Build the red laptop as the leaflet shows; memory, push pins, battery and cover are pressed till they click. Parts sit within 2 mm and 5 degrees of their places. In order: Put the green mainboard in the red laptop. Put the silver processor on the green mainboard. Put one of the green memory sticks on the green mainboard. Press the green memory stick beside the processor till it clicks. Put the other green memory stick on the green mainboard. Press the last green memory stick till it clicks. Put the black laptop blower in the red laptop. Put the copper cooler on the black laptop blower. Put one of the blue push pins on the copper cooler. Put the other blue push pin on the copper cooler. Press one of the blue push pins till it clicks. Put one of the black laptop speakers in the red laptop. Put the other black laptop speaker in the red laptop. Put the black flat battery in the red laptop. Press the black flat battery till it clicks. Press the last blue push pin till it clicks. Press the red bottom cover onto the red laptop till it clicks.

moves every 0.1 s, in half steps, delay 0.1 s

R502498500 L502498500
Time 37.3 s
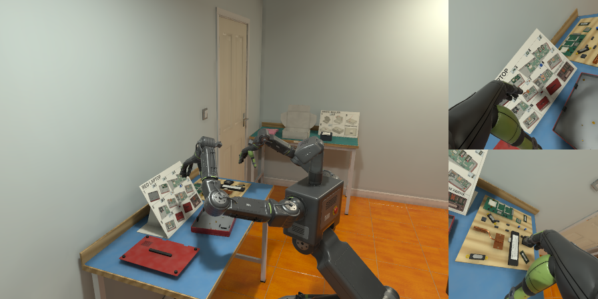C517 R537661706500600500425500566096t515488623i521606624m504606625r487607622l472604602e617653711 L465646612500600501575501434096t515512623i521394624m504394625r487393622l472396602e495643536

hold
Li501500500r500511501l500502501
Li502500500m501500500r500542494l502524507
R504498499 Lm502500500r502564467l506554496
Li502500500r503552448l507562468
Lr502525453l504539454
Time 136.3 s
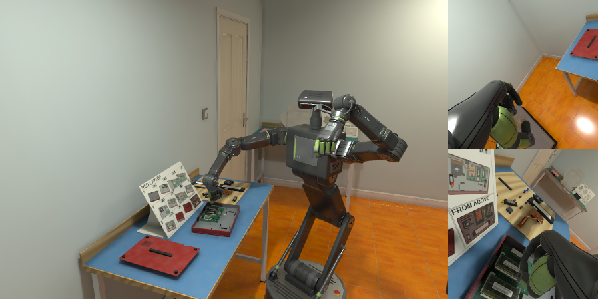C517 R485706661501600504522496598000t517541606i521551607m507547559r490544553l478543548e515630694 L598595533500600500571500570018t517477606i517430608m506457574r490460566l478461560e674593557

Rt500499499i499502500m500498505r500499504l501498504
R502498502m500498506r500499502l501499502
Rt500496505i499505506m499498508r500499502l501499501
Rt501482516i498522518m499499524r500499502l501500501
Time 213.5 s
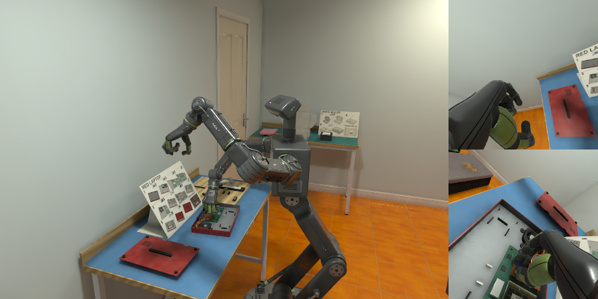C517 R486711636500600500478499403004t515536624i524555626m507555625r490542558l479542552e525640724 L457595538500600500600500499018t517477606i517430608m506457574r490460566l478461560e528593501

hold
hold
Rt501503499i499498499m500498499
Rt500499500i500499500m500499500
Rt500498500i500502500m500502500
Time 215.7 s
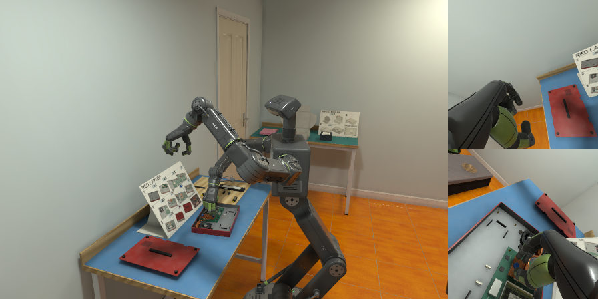C517 R487707637500600500478500403014t515532624i524562626m507562625r490540566l478539560e525638724 L457595538500600500600500499018t517477606i517430608m506457574r490460566l478461560e528593501

R514502514
R509504509
R505508503
R502510502
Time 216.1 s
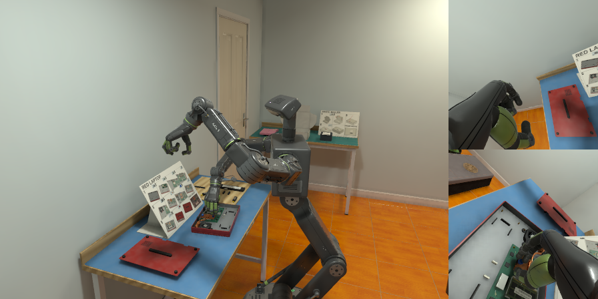C517 R489709639499600500478499403014t515532624i524562626m507562625r490540566l478539560e527639727 L457595538500600500600500499018t517477606i517430608m506457574r490460566l478461560e528593501

R502508502
R502506502
hold
Rm499501502
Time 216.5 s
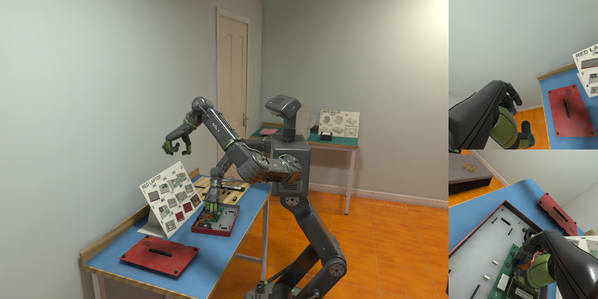C517 R489709639499600499478499403014t515532624i524562626m507560624r490540566l478539560e527639726 L457595538500600500600500499018t517477606i517430608m506457574r490460566l478461560e528593501

Rm499502502
hold
R503506506m500503502
R503512506
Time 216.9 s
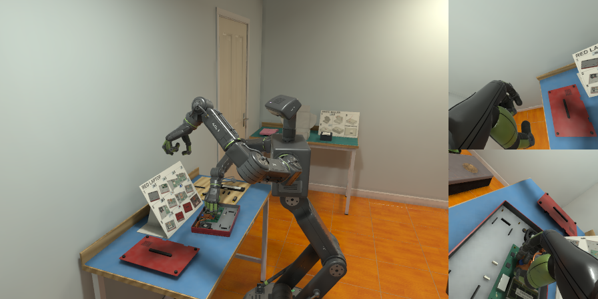C517 R489709638499600499478499403013t515532624i524562626m506560624r490540566l478539560e527639726 L457595538500600500600500499018t517477606i517430608m506457574r490460566l478461560e528593501

R505518507502500498500m500504502
R505522509
R506526511m501505504
R506530511m501506505
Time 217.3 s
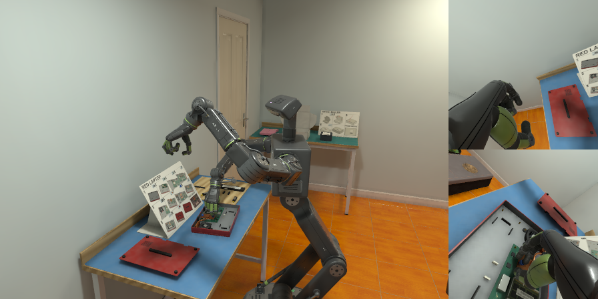C517 R489710638499600498478498402013t515532624i524562626m506559622r490540566l478539560e527640726 L457595538500600500600500499018t517477606i517430608m506457574r490460566l478461560e528593501

R506532513504500497500m501507506
Rm501508507
R508530515m500510508
Rm500511508
Rm500512508
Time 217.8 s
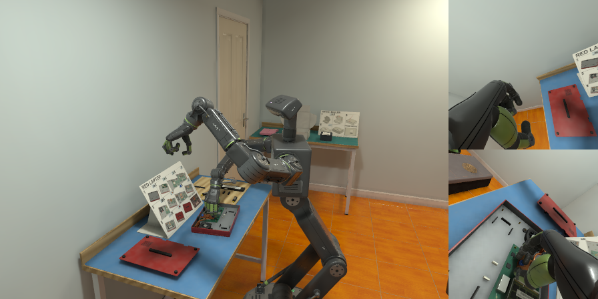C517 R489710638498600498478497402012t515532624i524562626m506558622r490540566l479539560e528640726 L457595538500600500600500499018t517477606i517430608m506457574r490460566l478461560e527593501

Rm501513509
Rm501514509
hold
R506520511m501515509
R505508509e491492493
R505494505
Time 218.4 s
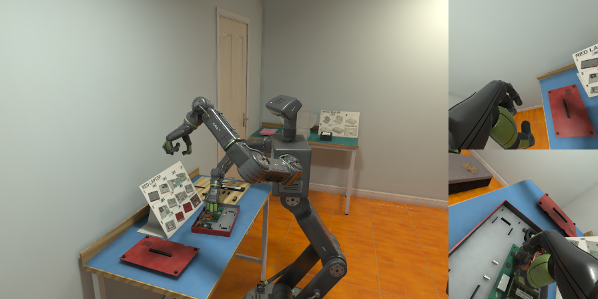C517 R489710639498600498478498402013t515532624i524562626m506559625r490540566l478539560e528640727 L457595538500600500600500499018t517477606i517430608m506457574r490460566l478461560e527593501

R502480502m500514506
R502468500
R502460498m500500499
R506472499m500491495
